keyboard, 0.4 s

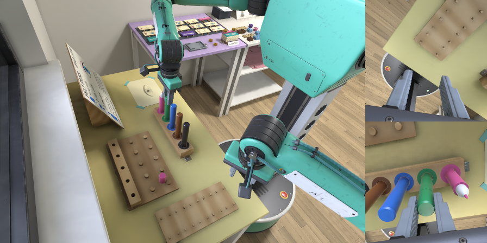R -11 585 672, 0 100 0, -46 0 89, 22. L 202 531 309, 10 98 15, -84 0 54, 40. Base. Camera 733, 6 72 69, 100 -8 0

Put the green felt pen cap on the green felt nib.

R> f4 x22
